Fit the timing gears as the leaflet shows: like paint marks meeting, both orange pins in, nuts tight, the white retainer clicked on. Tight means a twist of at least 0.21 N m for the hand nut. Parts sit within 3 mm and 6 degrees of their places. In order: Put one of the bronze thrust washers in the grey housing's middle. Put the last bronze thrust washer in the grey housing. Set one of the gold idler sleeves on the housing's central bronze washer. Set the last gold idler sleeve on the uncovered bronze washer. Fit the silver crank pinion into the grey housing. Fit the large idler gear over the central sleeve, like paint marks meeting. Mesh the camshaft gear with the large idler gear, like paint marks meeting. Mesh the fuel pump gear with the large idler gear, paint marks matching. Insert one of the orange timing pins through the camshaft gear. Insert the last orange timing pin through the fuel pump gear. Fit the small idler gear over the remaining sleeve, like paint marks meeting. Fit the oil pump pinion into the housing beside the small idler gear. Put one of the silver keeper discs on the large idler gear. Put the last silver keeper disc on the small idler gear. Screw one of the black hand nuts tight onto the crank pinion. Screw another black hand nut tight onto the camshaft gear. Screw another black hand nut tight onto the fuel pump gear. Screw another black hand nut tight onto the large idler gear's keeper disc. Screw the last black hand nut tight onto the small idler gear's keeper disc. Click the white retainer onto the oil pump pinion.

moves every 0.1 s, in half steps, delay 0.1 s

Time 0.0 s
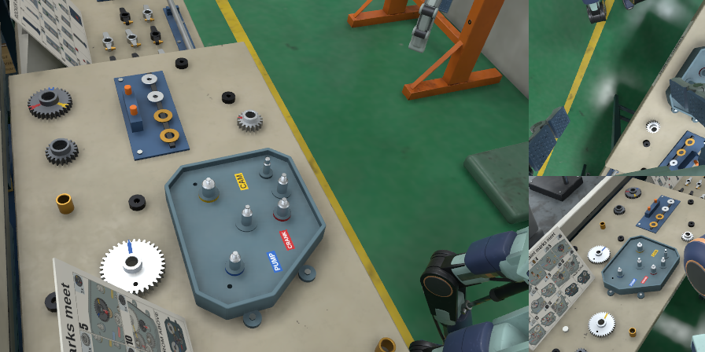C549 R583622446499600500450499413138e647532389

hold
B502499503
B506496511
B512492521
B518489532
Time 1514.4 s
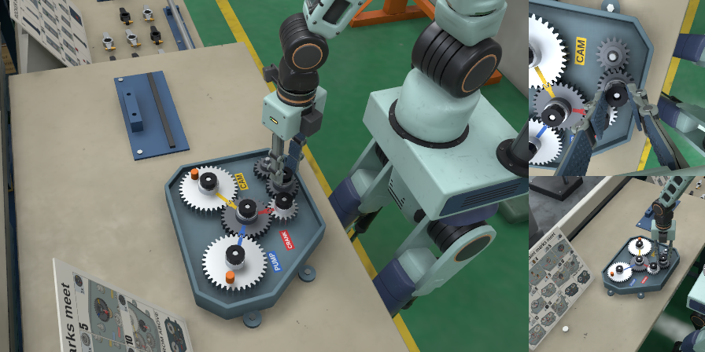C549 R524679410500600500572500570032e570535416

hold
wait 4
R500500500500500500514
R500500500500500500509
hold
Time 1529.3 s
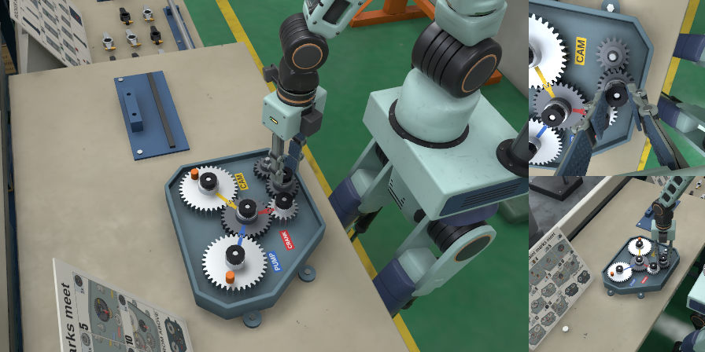C549 R524679410500600500572500570033e570535416

hold
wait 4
R500500500500500500478
hold
hold
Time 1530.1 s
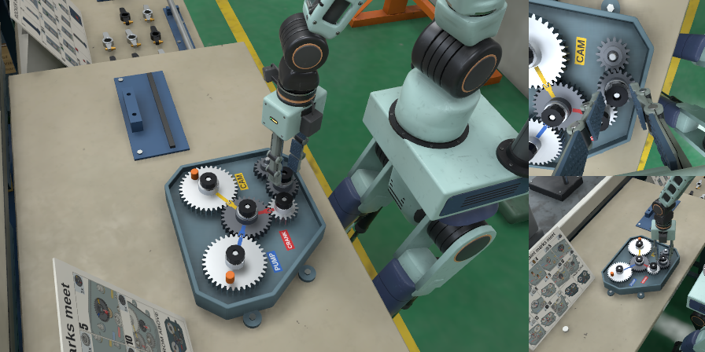C549 R524679410500600500572500570039e570535416

hold
hold
hold
hold
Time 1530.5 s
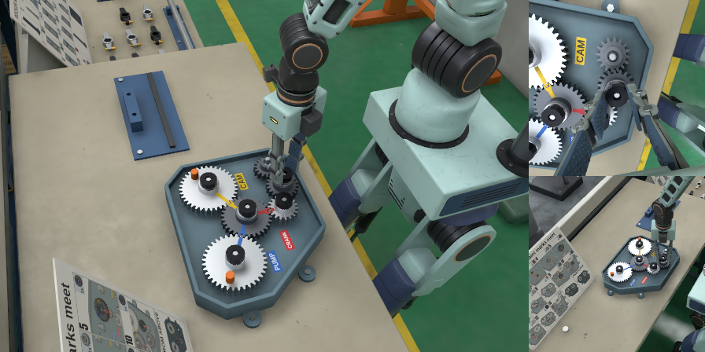C549 R524679410500600500572500570031e570535416

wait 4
R500500500500500500514
R500500500500500500509
hold
hold
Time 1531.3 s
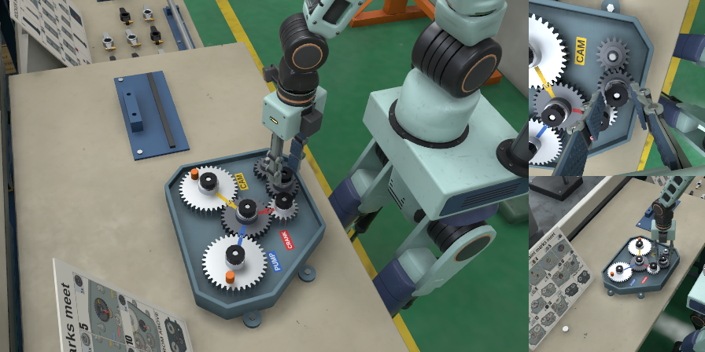C549 R524679410500600500572500570040e570535416

hold
hold
hold
hold
R500500500500500500478
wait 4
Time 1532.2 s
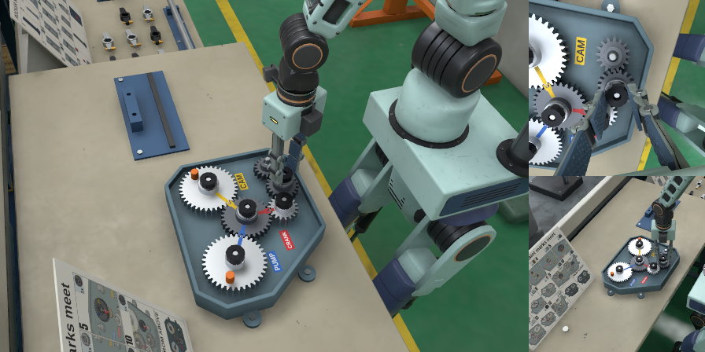C549 R524679410500600500572500570032e570535416

hold
hold
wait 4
R500500500500500500515
R500500500500500500509
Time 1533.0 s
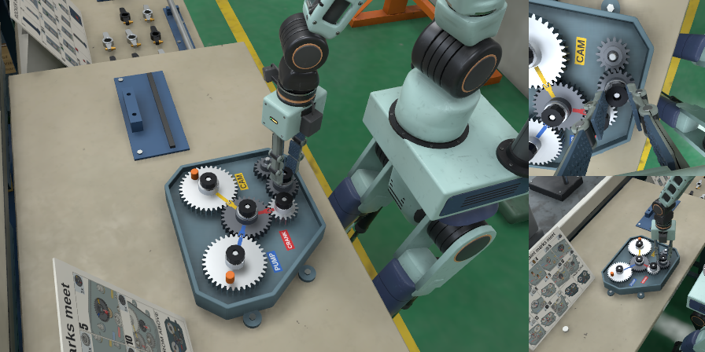C549 R524679410500600500572500570031e570535416

hold
hold
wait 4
R500500500500500500478
hold
